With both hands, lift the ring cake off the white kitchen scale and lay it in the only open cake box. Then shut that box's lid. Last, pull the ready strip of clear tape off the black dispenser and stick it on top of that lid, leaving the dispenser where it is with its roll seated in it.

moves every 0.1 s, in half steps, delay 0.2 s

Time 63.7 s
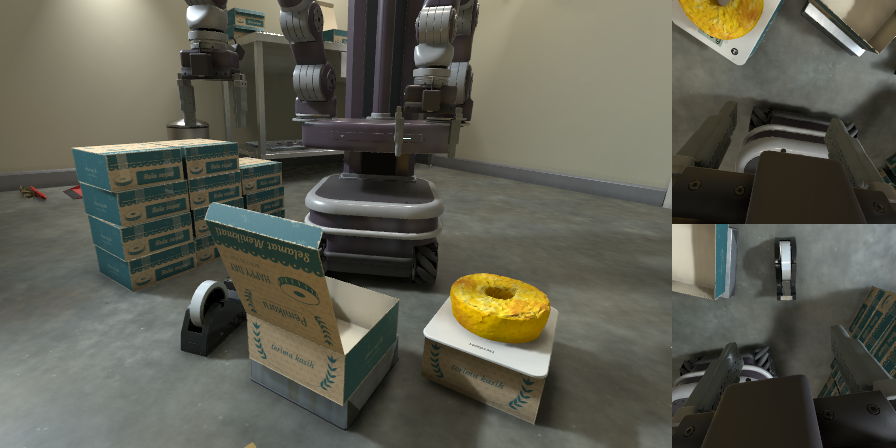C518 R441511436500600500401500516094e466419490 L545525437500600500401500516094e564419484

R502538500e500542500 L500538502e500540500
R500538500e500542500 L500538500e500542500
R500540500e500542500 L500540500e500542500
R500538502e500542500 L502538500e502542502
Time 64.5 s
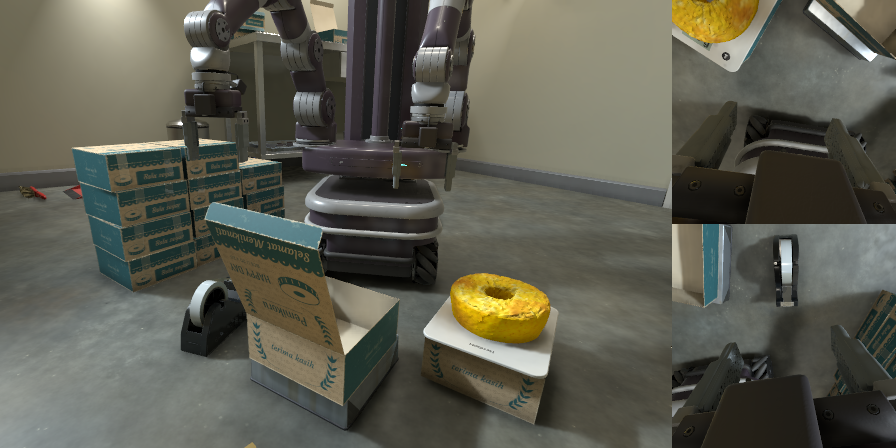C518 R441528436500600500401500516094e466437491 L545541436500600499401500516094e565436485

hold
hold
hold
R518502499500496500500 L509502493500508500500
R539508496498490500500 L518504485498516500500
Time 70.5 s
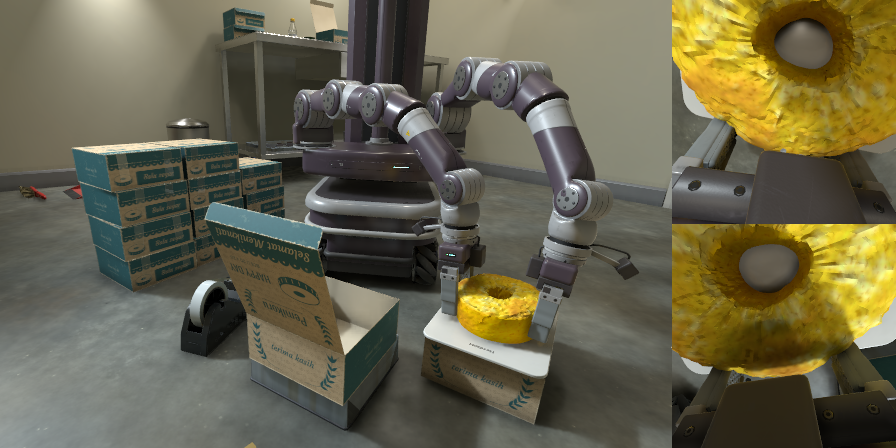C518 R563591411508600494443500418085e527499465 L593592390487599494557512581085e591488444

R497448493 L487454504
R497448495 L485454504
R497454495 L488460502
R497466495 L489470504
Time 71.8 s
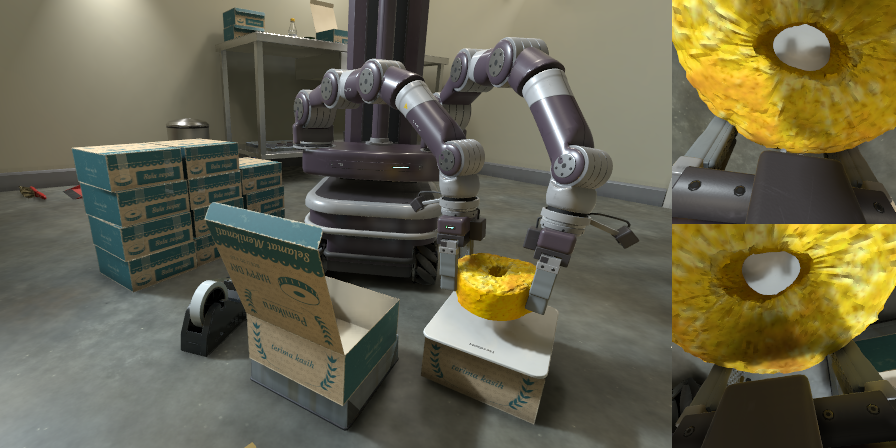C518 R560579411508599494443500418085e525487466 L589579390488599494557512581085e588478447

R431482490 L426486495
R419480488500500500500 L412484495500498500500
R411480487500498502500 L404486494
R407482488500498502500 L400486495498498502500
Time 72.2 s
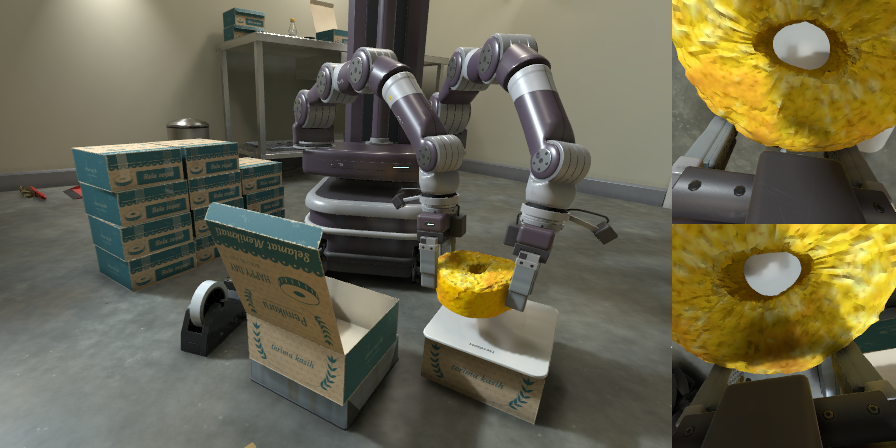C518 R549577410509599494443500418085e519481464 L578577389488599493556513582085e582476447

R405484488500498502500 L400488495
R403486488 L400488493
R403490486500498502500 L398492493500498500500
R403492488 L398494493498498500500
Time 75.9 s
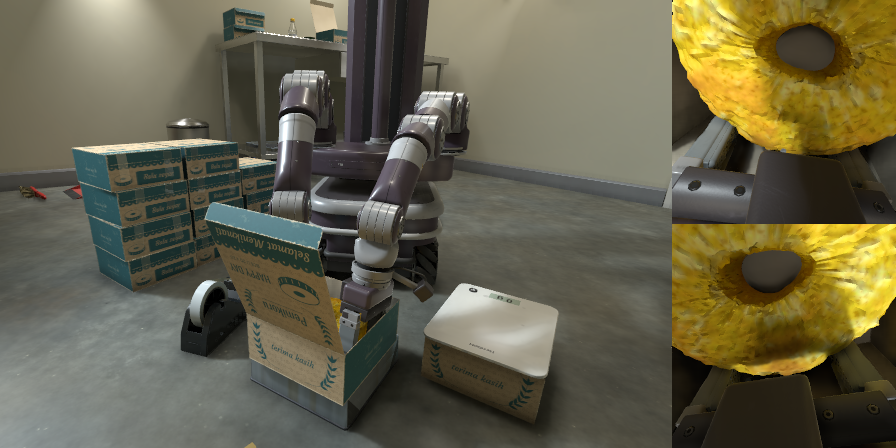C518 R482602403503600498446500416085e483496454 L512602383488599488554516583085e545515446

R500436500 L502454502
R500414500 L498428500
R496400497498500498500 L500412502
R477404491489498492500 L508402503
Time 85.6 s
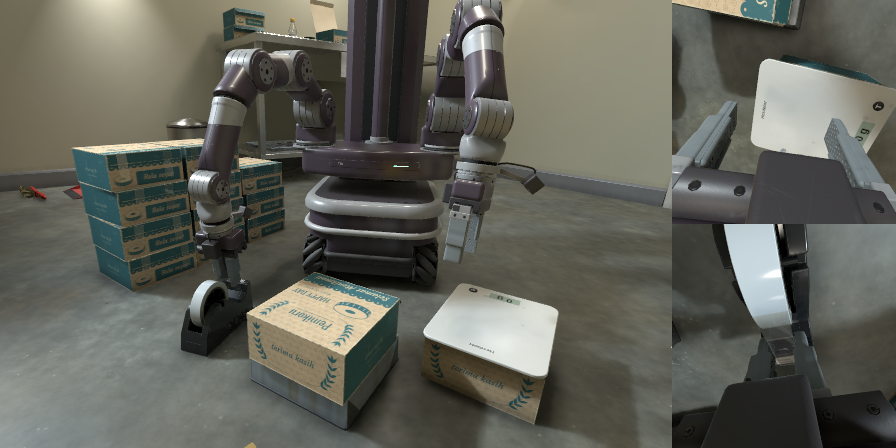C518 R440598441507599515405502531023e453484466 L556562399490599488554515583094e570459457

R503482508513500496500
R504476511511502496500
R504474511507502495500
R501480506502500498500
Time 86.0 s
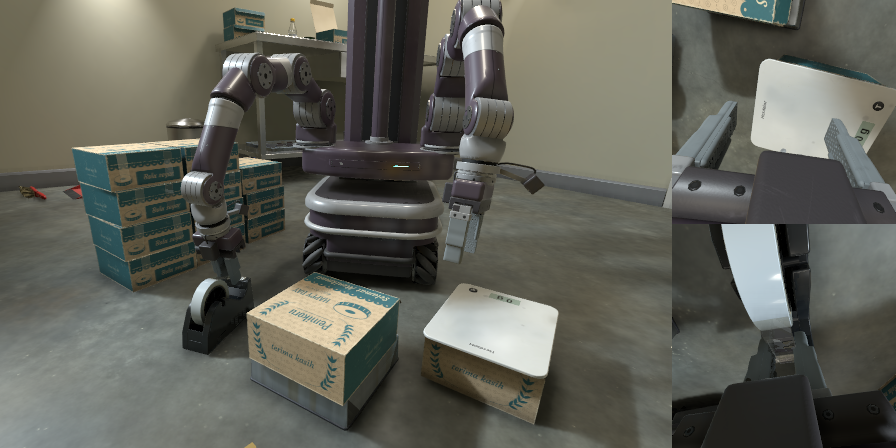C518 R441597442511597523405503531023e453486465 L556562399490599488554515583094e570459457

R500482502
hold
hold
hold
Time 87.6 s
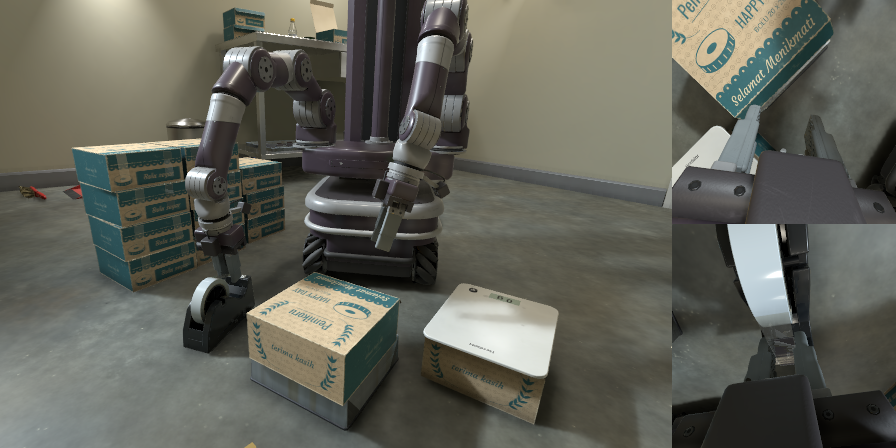C518 R440596442508598516405503531023e453482467 L521567422470594487491511599049e556456468

R499498496491500505500 L397528552521448533500
R499498496493500505500 L398534546523448536491
R498496498493500503500 L399544538525448538500
R498496498493500503500 L401550530526448540492
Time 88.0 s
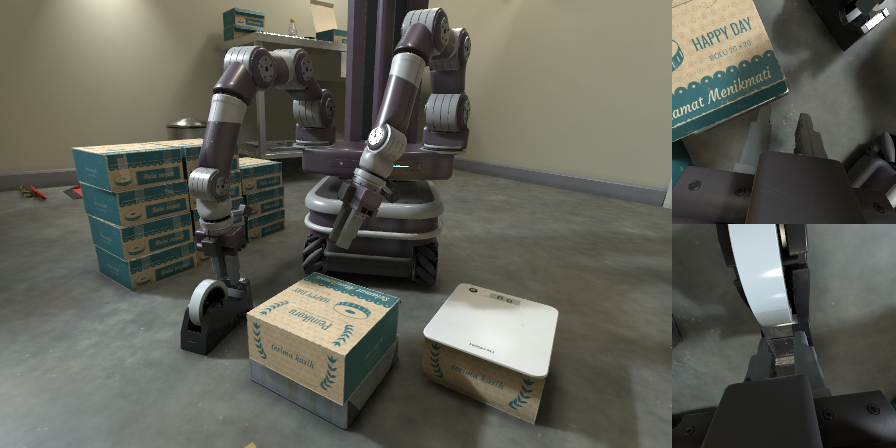C518 R440597441506599511405502531023e453482467 L500572435457589485456494589028e548463475

L406556523528448544500
L409560517530450545496
L411562511532454547500
L414562508532458547495
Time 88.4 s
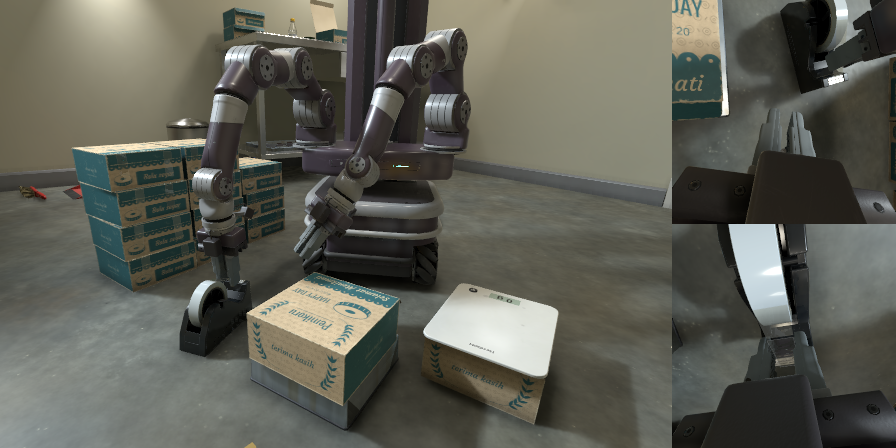C518 R440598440504600508405502531023e453482468 L479582441440578482432463563011e542481481

Re500502498 L423556499527464550500e474612500
L437546491519474551500
L453534479511482550500
L464520472503490547500
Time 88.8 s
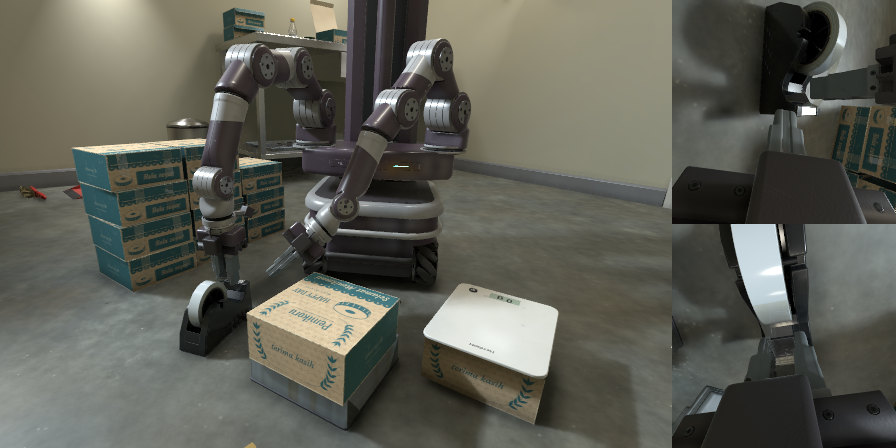C518 R440597440504600507405501531023e453481468 L461596443424561478435430530000e536504482

L473516474500494540500
L483510479499496532500
L492504489499496520500
L499500496
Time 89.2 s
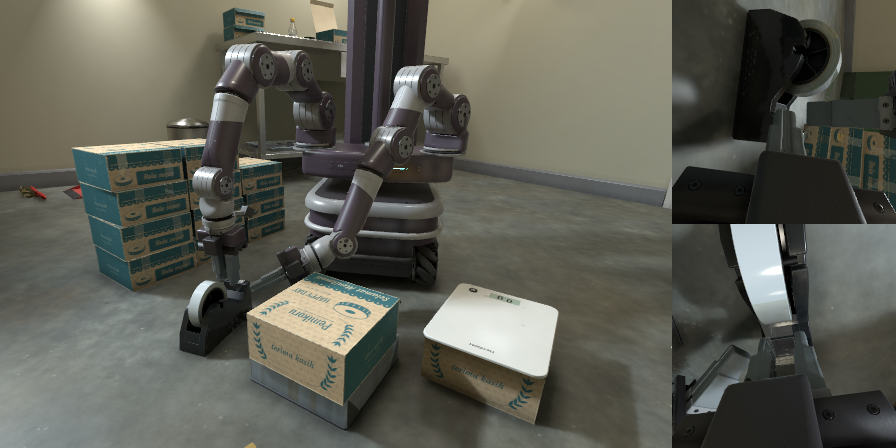C518 R440597440504600507405501531023e453481468 L453602439410536473459411521000e535525480

hold
hold
hold
L490498497
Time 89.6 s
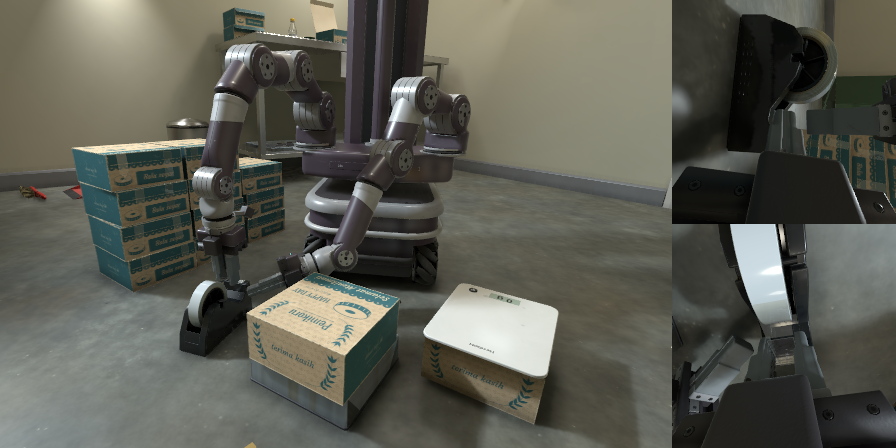C518 R440597440504600507405502531023e453481468 L452603437408528472466408520000e536531480

L482498495
L477498495
L477500495500502500500
L480502495
L486506496
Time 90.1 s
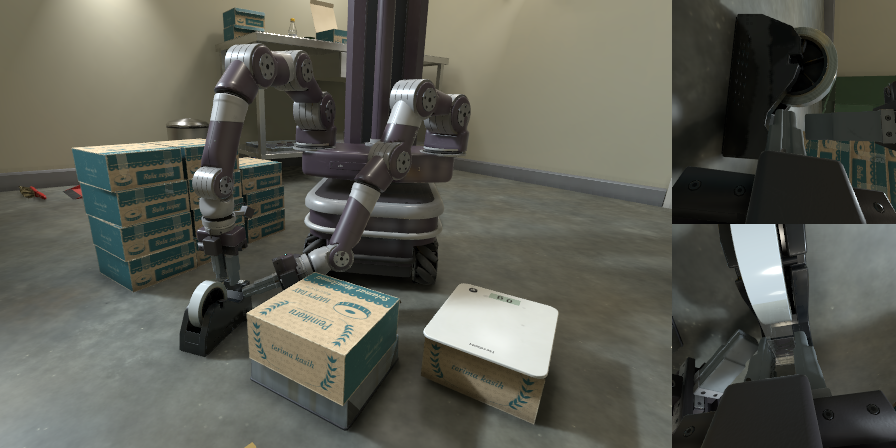C518 R440597440504600507405502531023e453481468 L448603436408528472466408520000e534532480

L492506497
hold
hold
hold
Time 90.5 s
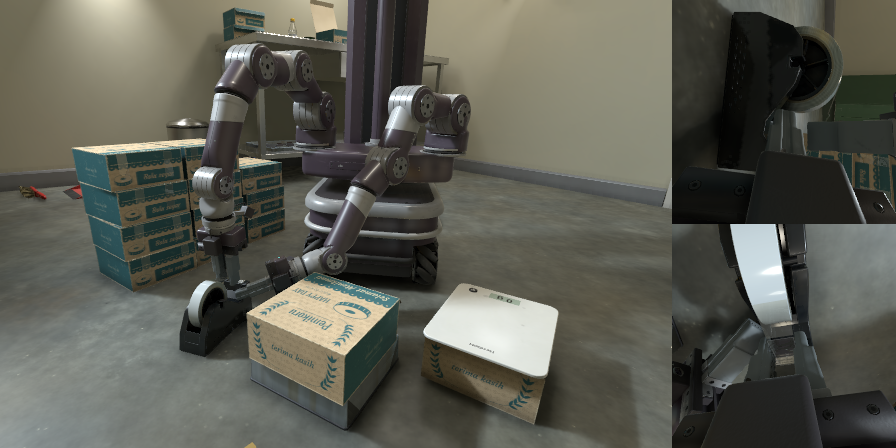C518 R440597440504600507405502531023e453481468 L445604435408528473466408520000e533535480

L500498502
L500504502
L500508500
L500508500
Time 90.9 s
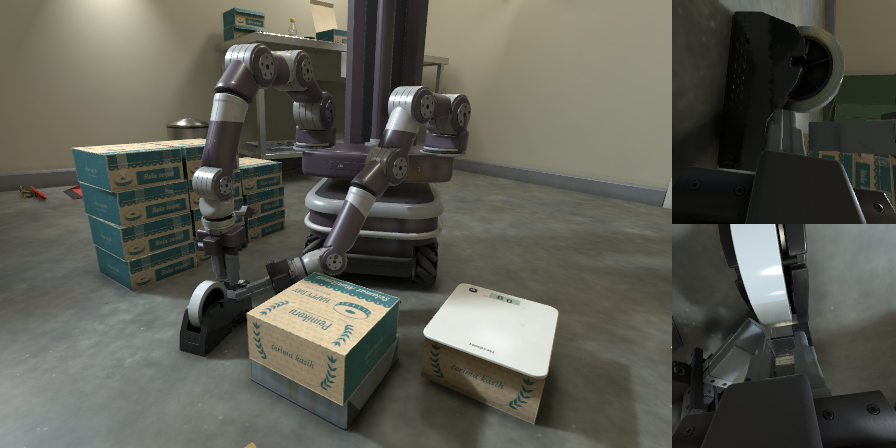C518 R440597440504600507405502531023e453481468 L445604436408528473466408521000e533535480

L500506500
L500508500
hold
hold
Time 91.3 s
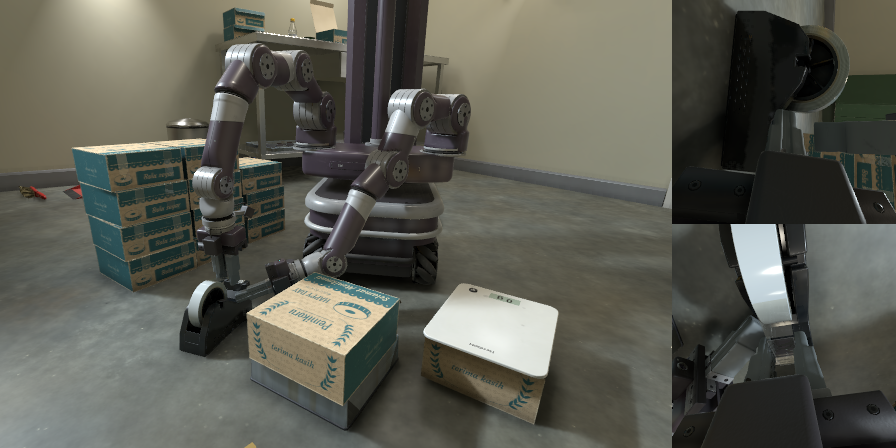C518 R440597440504600507405502531023e453481468 L445606436408527473467408521000e533537480

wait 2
R502494502504500501504
R502492502506500499500
R502492502508502497500
R502492502509502495500
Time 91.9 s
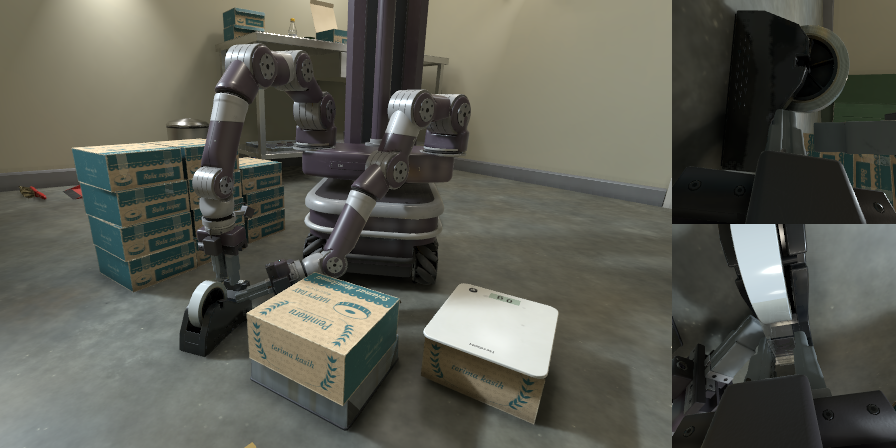C518 R440597440504600508405501531023e453481468 L445606436407526473468408521000e533538480

R503490505509500495500
R503492505509500495500
R503498507511500496500
R503498507511500496500 L500506500
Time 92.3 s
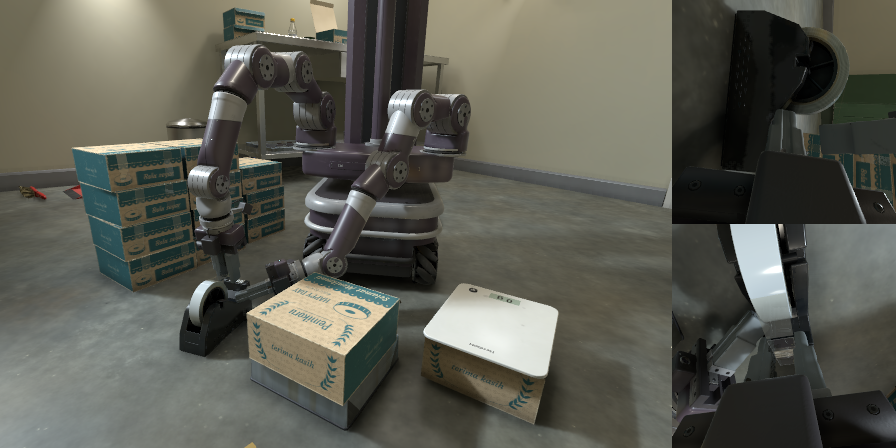C518 R440596441507599514405502532023e453482467 L445606436407526473468408521000e533538480

R503494507509500495500
R503490507509500495500
R503492508509500495500
R501494506508500497500 L500508500
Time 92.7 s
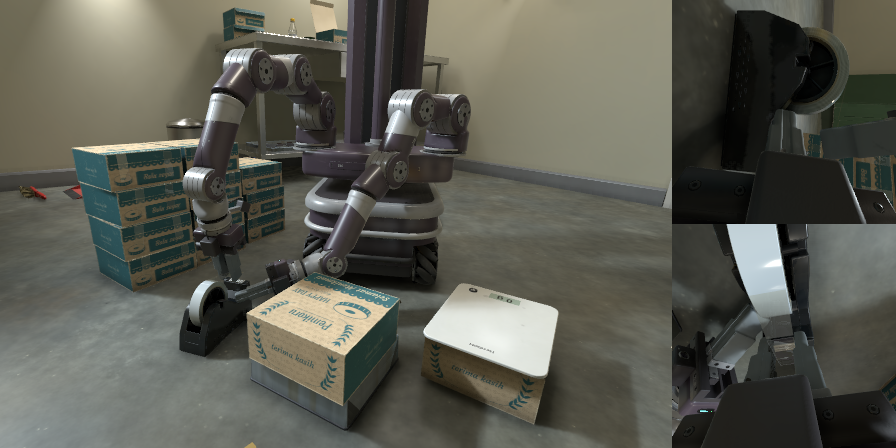C518 R441595442510597521405503532023e453483466 L445606436407527473467408521000e533537480

R501496504
hold
hold
hold
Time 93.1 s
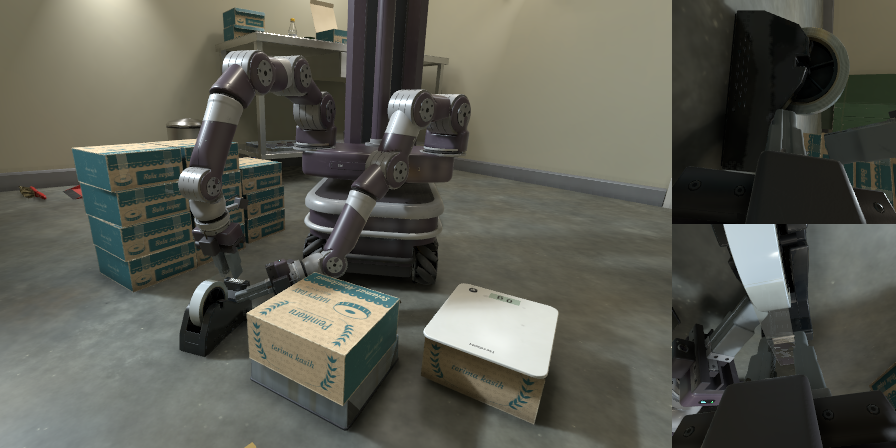C518 R441594443513596526405504532023e452484465 L445606436407527473468408521000e533538480

R504494515
R510490530500500498500
R514492542
R513498546
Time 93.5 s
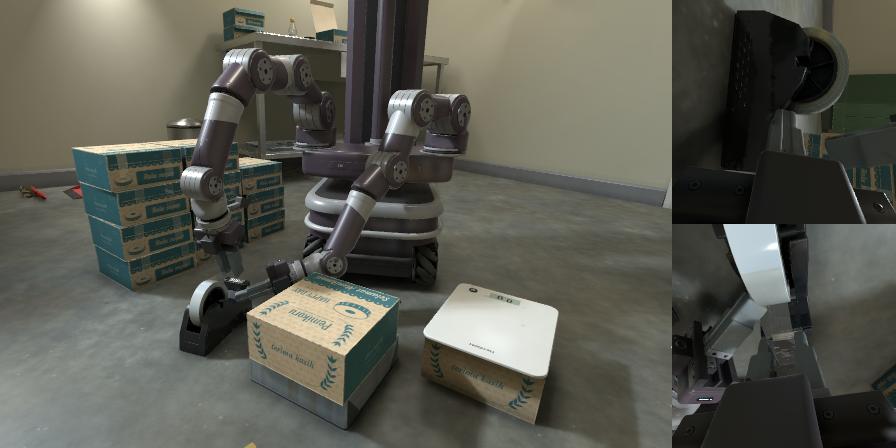C518 R442593445512596526405504532023e452484466 L445606436407526473468408521000e533538480

R515504549
R515508549
R515510547
R516516545500500498500
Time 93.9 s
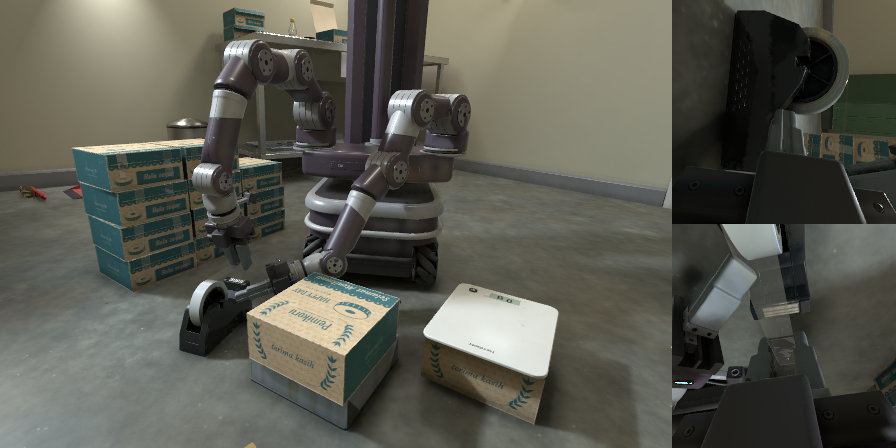C518 R445594455513596526405504532023e452479469 L445606436407526473468408521000e533538480

R513526536
R507536523
R504542513
R501542506
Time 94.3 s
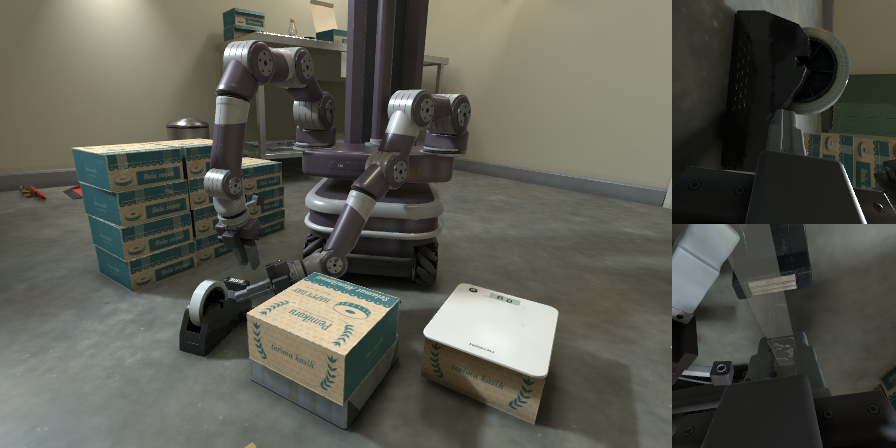C518 R448599463514595526405505532023e452479470 L445606436407526473468408521000e533538480

R501540506
R503534508
R504526511
R504522511
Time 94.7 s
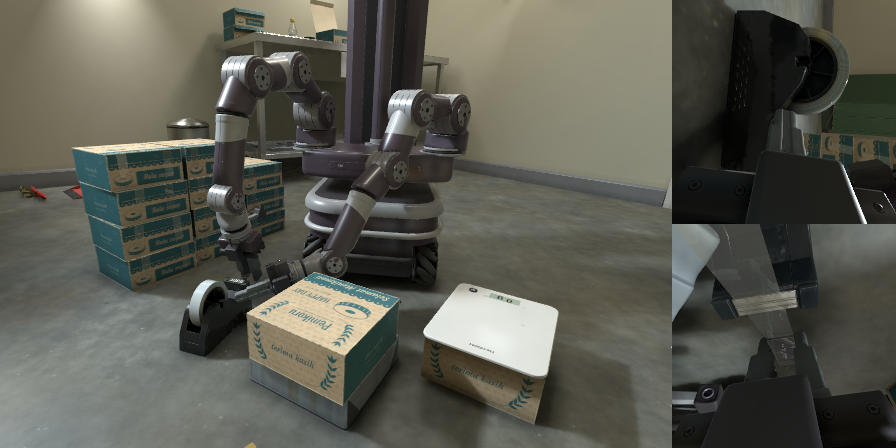C518 R448607464514595526405505532023e451487469 L445606436407527473468408521000e533538480

R504522513
R504520513
R501512506
hold
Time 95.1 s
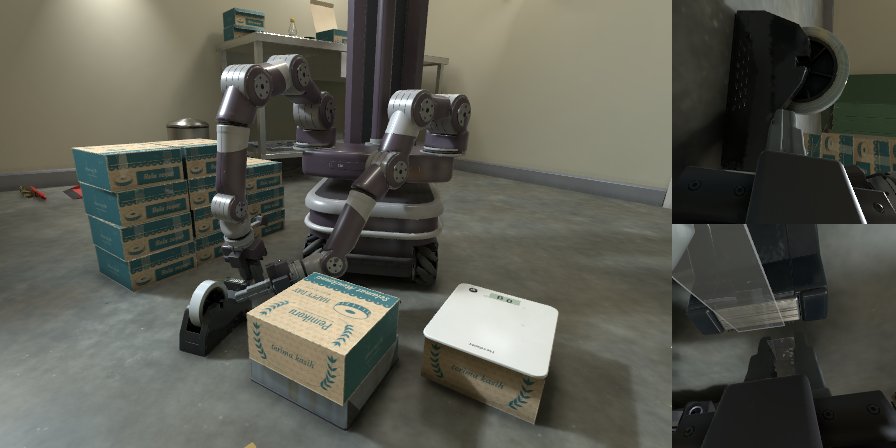C518 R449613467514595526405505532023e450491468 L445606436407527473468408521000e533538480

hold
hold
hold
L510498503
Re500500502 L521488507501498494500e500462498
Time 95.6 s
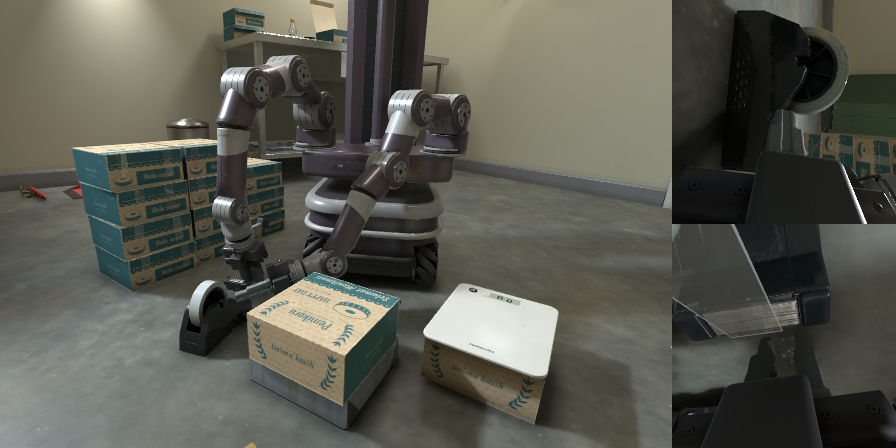C518 R449614467514595526405505532023e450493468 L445606436407526473468408521000e533538480

L538476516500498486500
R502494500 L549468525498502473500
R502482500 L558462535496508455500
R500460500 L560450535495512441500
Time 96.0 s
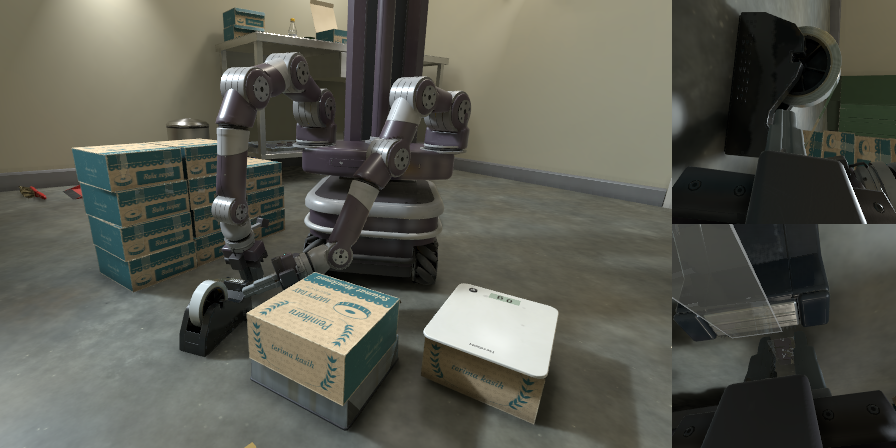C518 R449614467514595526405505532023e450492468 L451603438410533472461410520000e533530479

R498438500 L571440525489518440500
R500420500 L583438510484526445500
R505410495500500500500 L591436499481530453500
R510410487500500502500 L592436493480532457510
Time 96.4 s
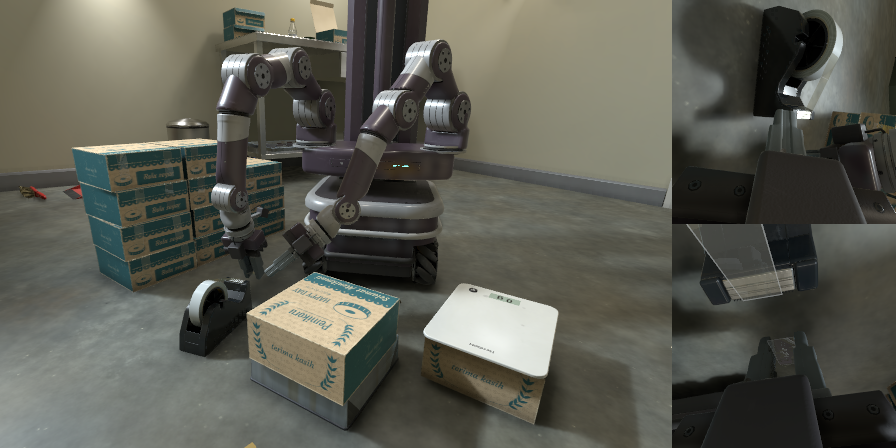C518 R449604467514596526405505532023e451486470 L464592443426563477433433531000e536502482

R523418469497504504500 L594438492482532459507
R536430447495506507500 L596442492485530461504
R549444430493508509500 L600446490491526464500
R556452421491508509500 L605450489493522465523
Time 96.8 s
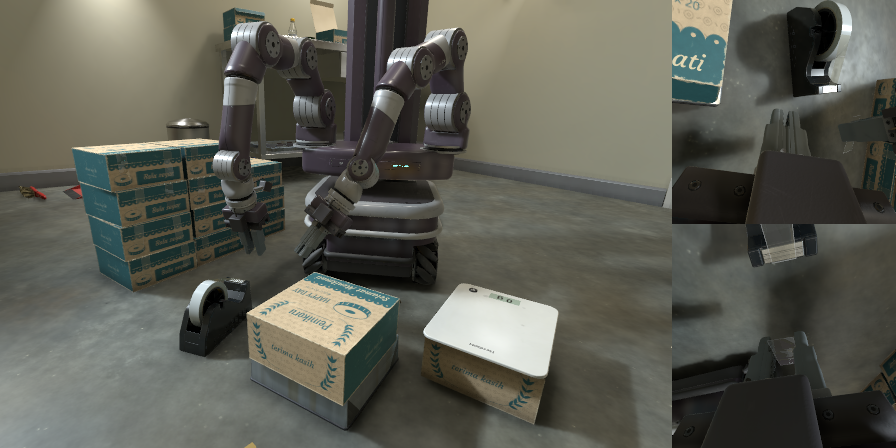C518 R452587462512596524406503534023e456470473 L483580442443580481426460555004e543479481

R559460418491510509500 L607456489497518467500
R559464416491510509500 L609462490498514469519
R561472414489510508500 L611468488500508472500
R563478412489508506500 L611472488502504474521
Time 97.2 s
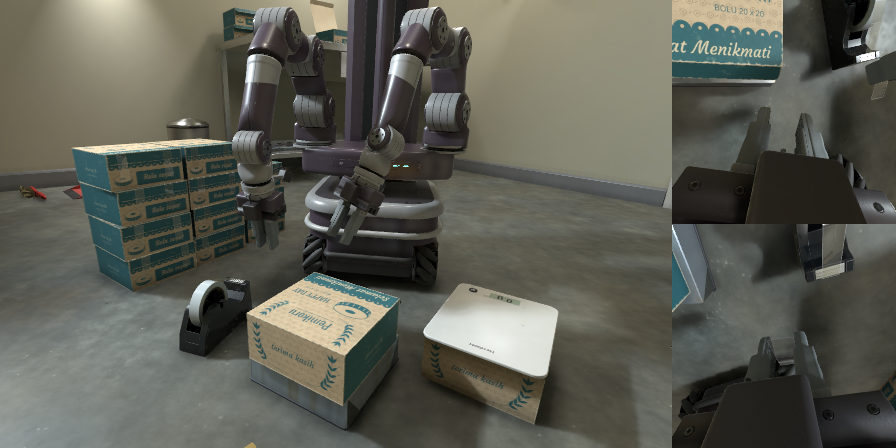C518 R464577446506598518408499540023e468463472 L505570439460590484429480567044e548460478

R566484411489508504500 L613474488506502475500
R564490410489510504500 L611476488507500477517
R564498410488510502500 L607478487507500479500
R566502411488510502500 L596482490505500480508
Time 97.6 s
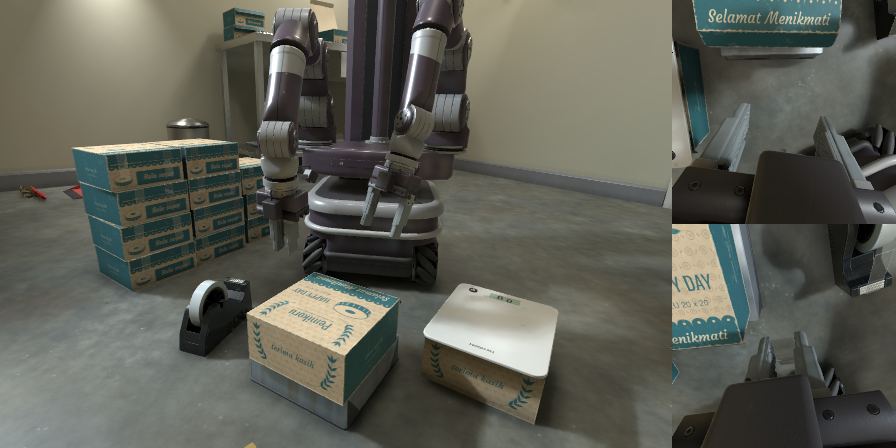C518 R476573428502599511411497545023e478464468 L527564436476596487429491569083e555448473

R566504411488508502500 L576486493504498484500
R563506414490508501500 L553490496504498488500
R553520429492508501500 L529494498
R538534449492506501500
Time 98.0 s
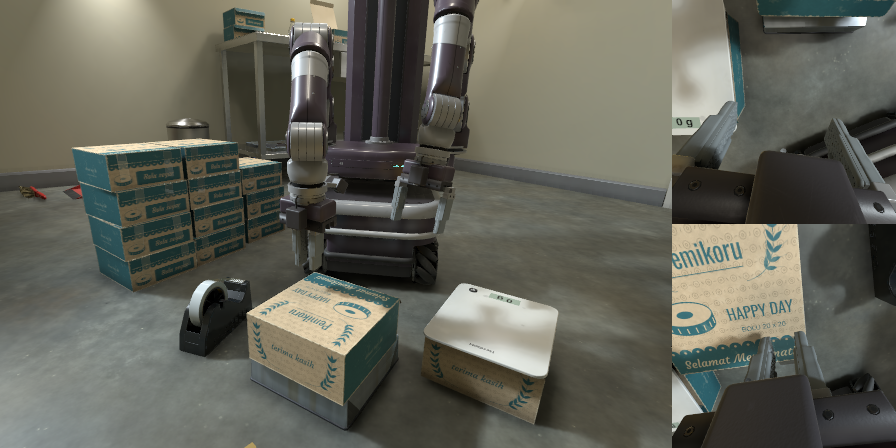C518 R490573409500600504414498551023e487471462 L545560434486599491427496569094e562442470

R518538472 L502500500500500498500
R505532491
R500520498
R500508500500500500512
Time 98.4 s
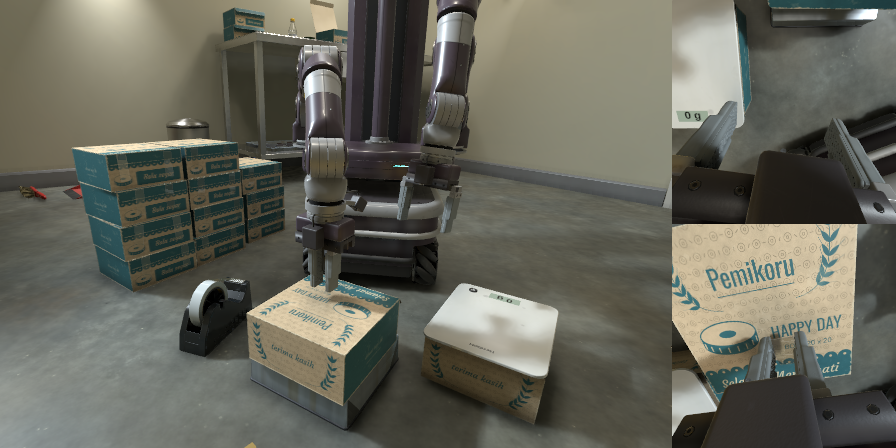C518 R496579400500600500416500554023e491482457 L547560434489599492427497569094e564441470

hold
hold
hold
hold
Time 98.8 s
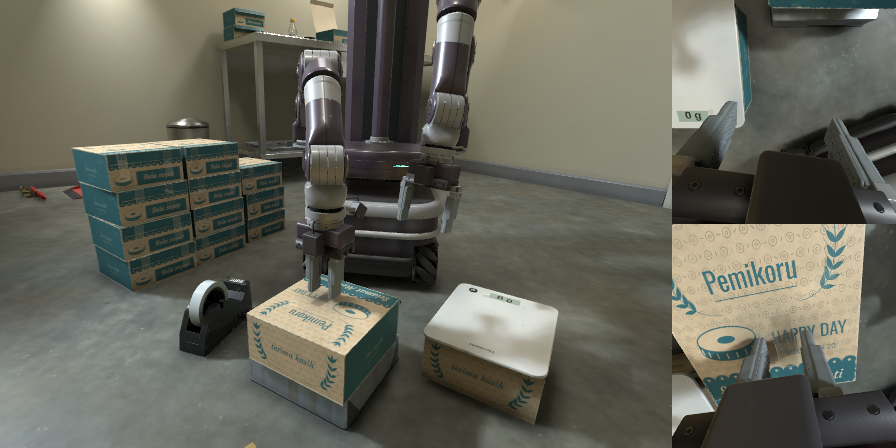C518 R496581400500600500416500554035e492485457 L547560434489599492427498569094e563441470

hold
R500498502500500500471
hold
hold
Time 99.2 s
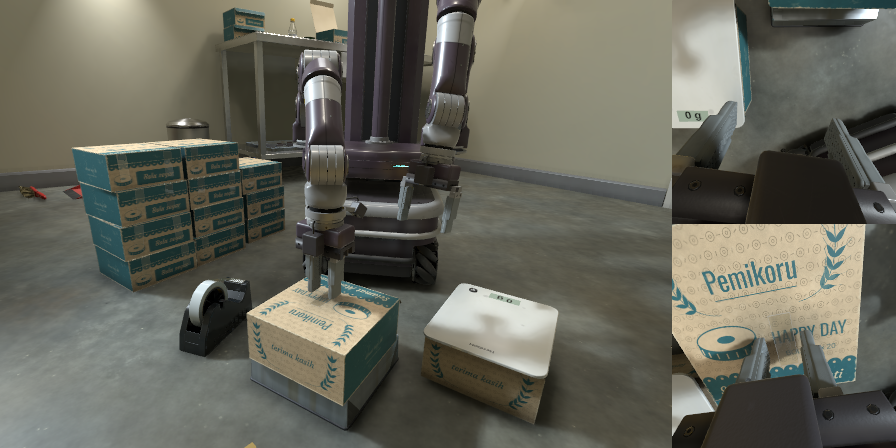C518 R496581400500600500416500554035e492485457 L547560434489599492427498569094e563441470

hold
R500500500
R500502500
R500504500
hold
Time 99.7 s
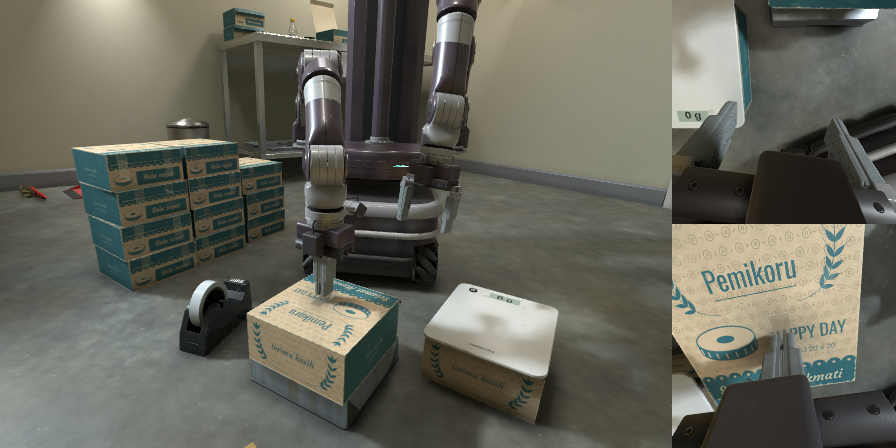C518 R496581400500600500416500554001e492485457 L547560434489599492427498569094e563441470

R500502500
R500504500
hold
R500502500
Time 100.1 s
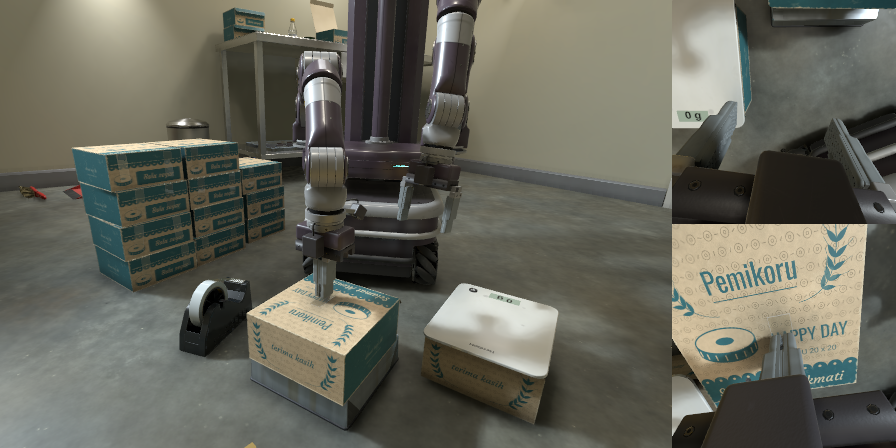C518 R496582400500600500416500554001e492485456 L547560434489599492427498569094e563441470

R500502500
R500504502
R500502502
hold
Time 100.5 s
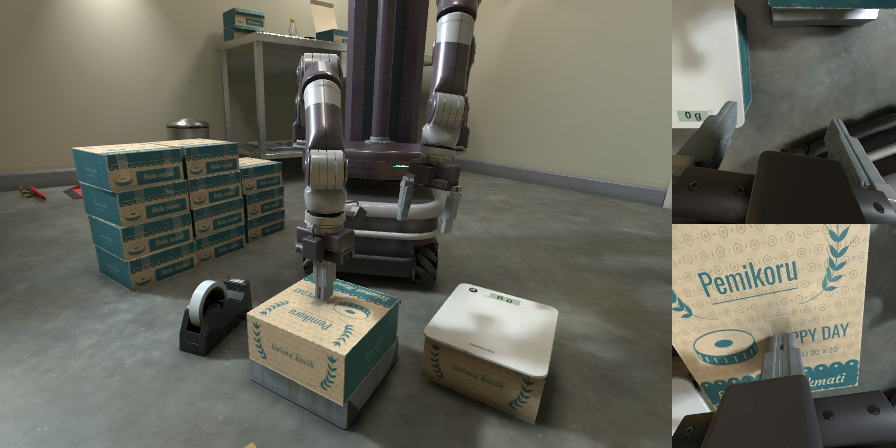C518 R496583400500600500416500554001e492486456 L547560434489599492427498569094e563441470

hold
R500482500498500500505
R499462504498500500534
R500438516
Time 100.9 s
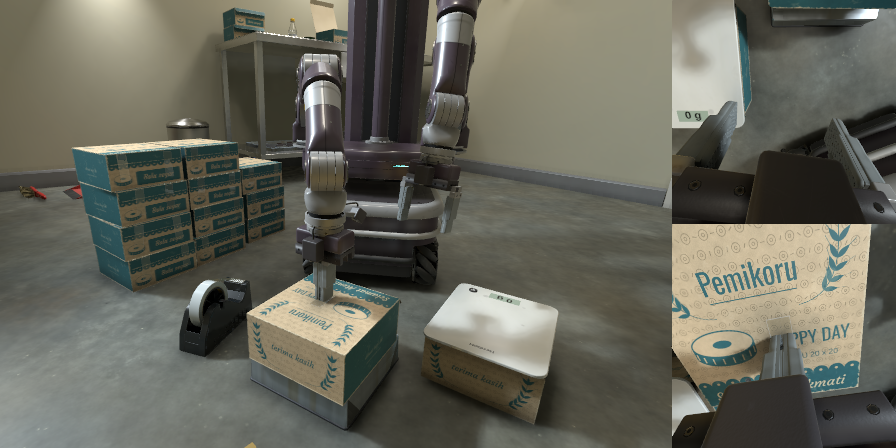C518 R496584400500600500416500554001e492486456 L547560434489599492427498569094e563441470

R497424532500500500540
R496418544502500500540
R495420550502500500529
R496434542
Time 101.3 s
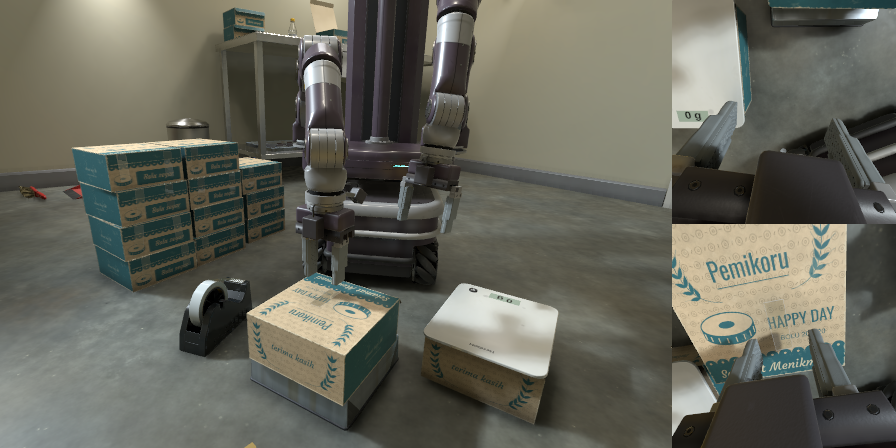C518 R496573403500600499416501554065e491475460 L547560434489599492427497569094e563441470

R498454530
R497476518
hold
hold
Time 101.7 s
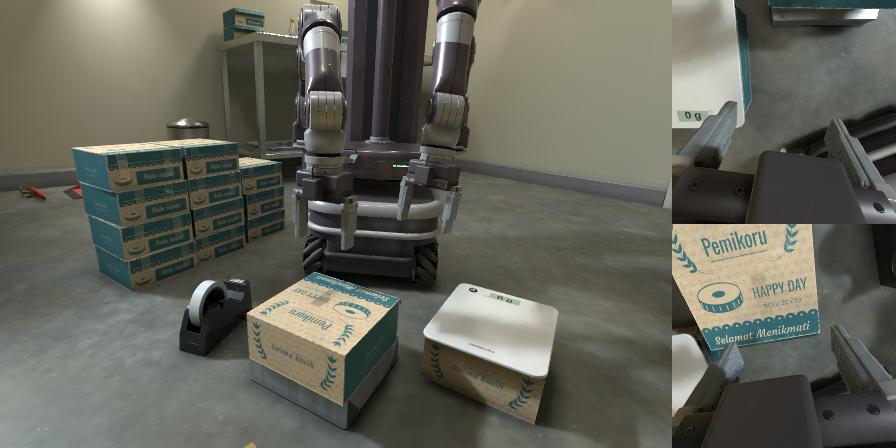C518 R495560412500600499416500554094e491461467 L547560434489599492427497569094e563441470

hold
R501510492500500500483
R505524482500500500460
R506542471500500500460
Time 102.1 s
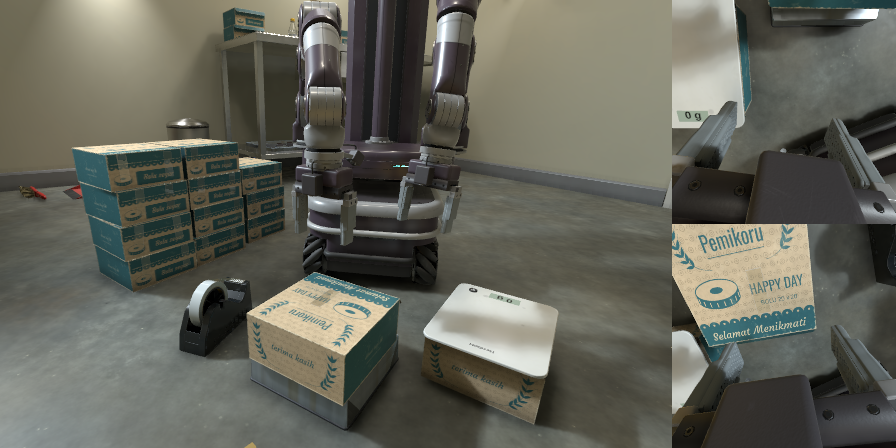C518 R495559413500600500416500554094e490460468 L547560434489599492427498569094e563441470

R506550460500500500460
R506558456500500498464
R506562460500500498490
R504560472
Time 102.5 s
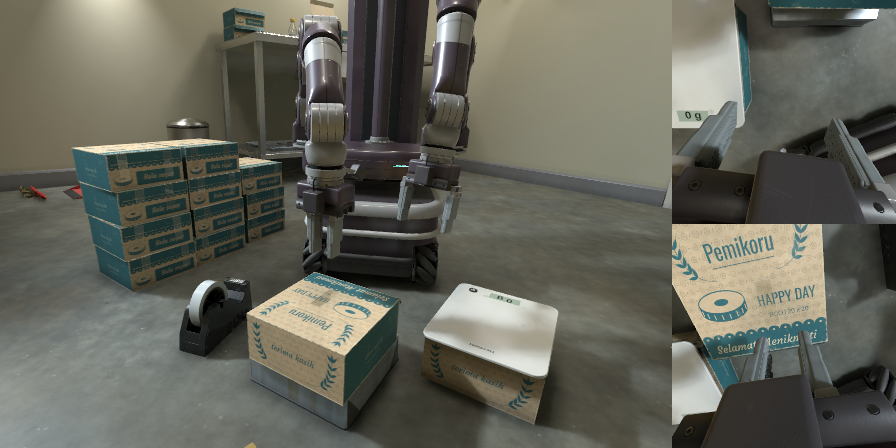C518 R496566407500600500416500554016e491469463 L547560434489599492427498569094e563441470

R502556486
R501544494
R500532498
R500516498
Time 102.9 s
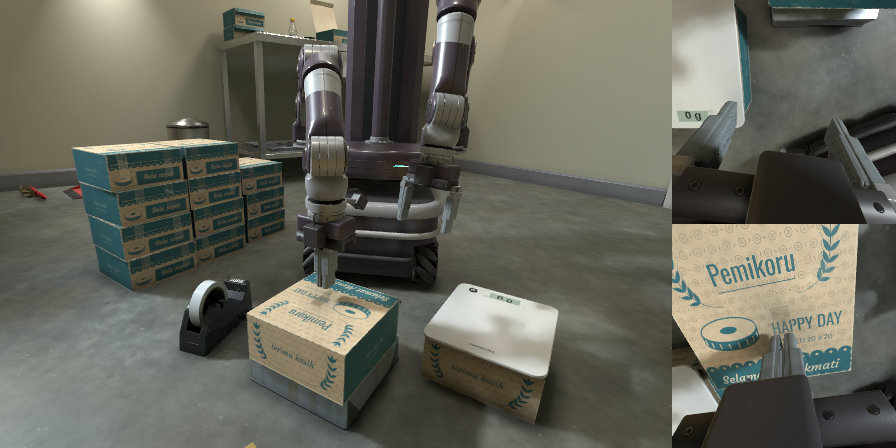C518 R497579401501600501416500554002e492483457 L547560434489599492427498569094e563441470

hold
hold
hold
R500498502
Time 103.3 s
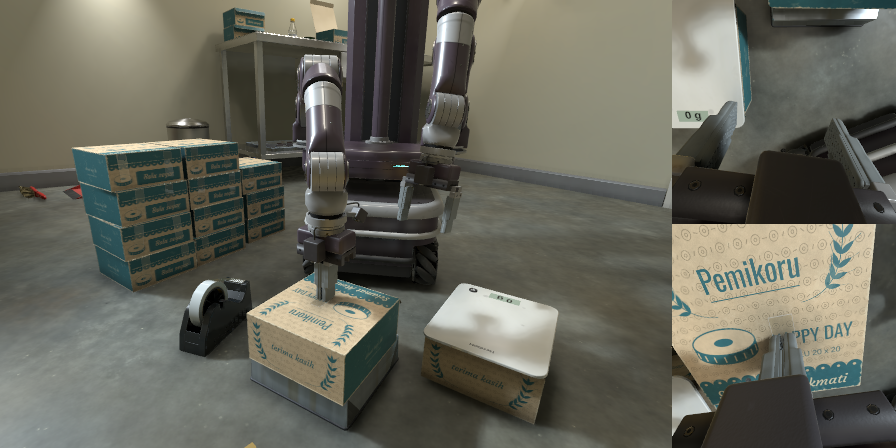C518 R497584400501600501416500554002e492487456 L547560434489599492427498569094e563441470

R500500502
R500502500
R500504500
R500504500
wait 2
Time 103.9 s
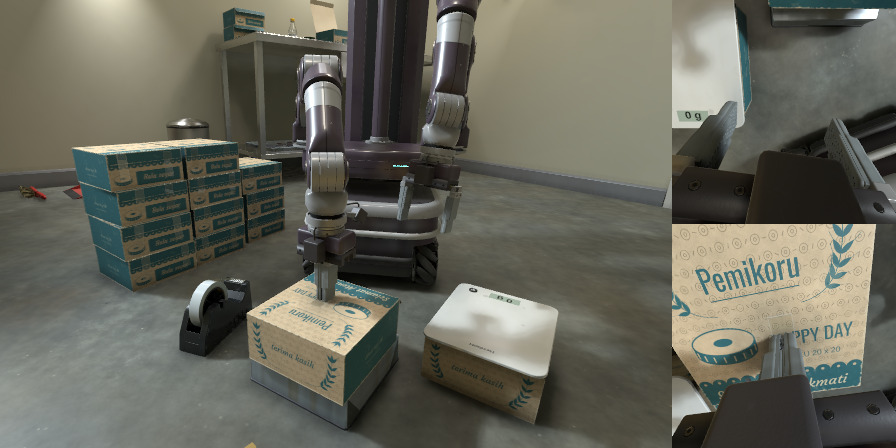C518 R497584400501600500416500554002e492487456 L547560434489599492427498569094e563441470

R500502502
hold
hold
hold
